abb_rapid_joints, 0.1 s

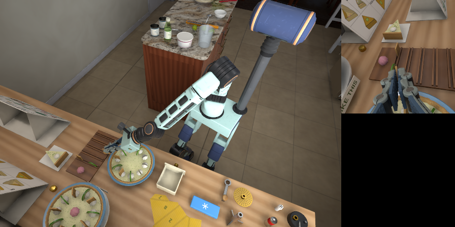R joints -23 30 -40 110 110 -18 110, 611 -251 138, 47 -64 -60, -81 -59 -1, 3. Torso joints 301. Base. Camera 806 234 979, -51 -35 -78, -60 80 3
MoveAbsJ [-23.3,30.1,-40.4,110.2,110.4,-18.1,110.2], vmax, fine, tool0;
g_MoveTo 2.8;
Set_torso [301.1];
Set_base [0.0,0.0,0.0];

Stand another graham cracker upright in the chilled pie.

MoveAbsJ [-34.2,25.0,-48.6,120.0,94.8,-13.8,122.0], vmax, fine, tool0;
g_MoveTo 0.0;
Set_base [-0.1,0.1,0.0];
